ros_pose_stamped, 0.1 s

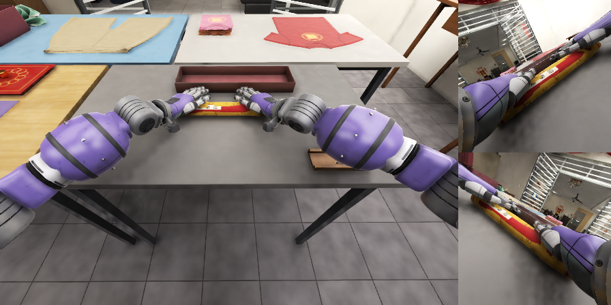R 659 -68 -24, 28 29 -91, 86 34 37, 29, tips 56 105 73, 27 144 97, 4 153 102, -18 143 100. L 659 108 -24, 30 -28 -91, -87 31 -38, 29, tips 56 -104 73, 26 -143 97, 4 -154 101, -18 -145 98. Base. Camera 190 0 390, 62 0 -79, 0 -100 0
right_pose: {position: {x: 0.6593, y: -0.0682, z: -0.0243}, orientation: {x: 0.538, y: 0.817, z: 0.204, w: 0.038}}
right_gripper: {position: 0.0289}
right_thumb: {thumb_x: 0.0562, thumb_y: 0.1045, thumb_z: 0.0727}
right_index: {index_x: 0.0268, index_y: 0.1436, index_z: 0.0966}
right_middle: {middle_x: 0.0044, middle_y: 0.1533, middle_z: 0.1017}
right_ring: {ring_x: -0.0179, ring_y: 0.1435, ring_z: 0.0996}
left_pose: {position: {x: 0.6585, y: 0.1075, z: -0.0237}, orientation: {x: -0.549, y: 0.809, z: -0.205, w: 0.044}}
left_gripper: {position: 0.0289}
left_thumb: {thumb_x: 0.0561, thumb_y: -0.1044, thumb_z: 0.0729}
left_index: {index_x: 0.0263, index_y: -0.1429, index_z: 0.0969}
left_middle: {middle_x: 0.0045, middle_y: -0.1537, middle_z: 0.1015}
left_ring: {ring_x: -0.0182, ring_y: -0.1449, ring_z: 0.0976}
base: {forward: 0.0000, left: 0.0000, turn_left: 0.000}

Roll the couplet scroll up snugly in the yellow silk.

right_pose: {position: {x: 0.6669, y: -0.0692, z: -0.0139}, orientation: {x: 0.539, y: 0.817, z: 0.201, w: 0.041}}
right_gripper: {position: 0.0292}
right_thumb: {thumb_x: 0.0543, thumb_y: 0.1037, thumb_z: 0.0762}
right_index: {index_x: 0.0267, index_y: 0.1431, index_z: 0.0972}
right_middle: {middle_x: 0.0043, middle_y: 0.1532, middle_z: 0.1018}
right_ring: {ring_x: -0.0176, ring_y: 0.1462, ring_z: 0.0960}
left_pose: {position: {x: 0.6651, y: 0.1088, z: -0.0122}, orientation: {x: -0.550, y: 0.809, z: -0.202, w: 0.045}}
left_gripper: {position: 0.0298}
left_thumb: {thumb_x: 0.0547, thumb_y: -0.1036, thumb_z: 0.0751}
left_index: {index_x: 0.0266, index_y: -0.1423, index_z: 0.0975}
left_middle: {middle_x: 0.0045, middle_y: -0.1533, middle_z: 0.1021}
left_ring: {ring_x: -0.0181, ring_y: -0.1450, ring_z: 0.0975}
base: {forward: 0.0000, left: -0.0002, turn_left: 0.000}
